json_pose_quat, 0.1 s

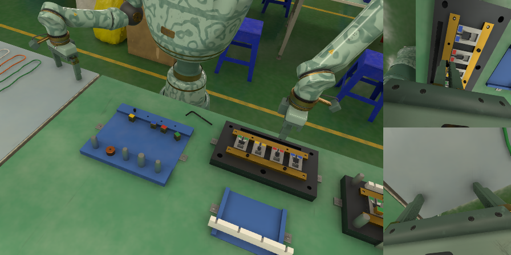R 359 -310 13, 0 0 -100, 0 -100 0, 110. L 183 486 101, -1 0 -100, 97 26 -1, 8. Base. Camera 794 529 644, -59 -35 -73, -60 80 11
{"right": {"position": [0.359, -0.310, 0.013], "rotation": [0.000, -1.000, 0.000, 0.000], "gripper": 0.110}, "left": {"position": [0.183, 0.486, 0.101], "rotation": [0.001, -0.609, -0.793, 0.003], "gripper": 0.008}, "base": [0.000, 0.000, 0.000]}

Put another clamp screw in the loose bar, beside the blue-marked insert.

{"right": {"position": [0.359, -0.310, 0.014]}, "left": {"position": [0.173, 0.512, 0.090], "rotation": [0.002, -0.596, -0.803, 0.003], "gripper": 0.000}}
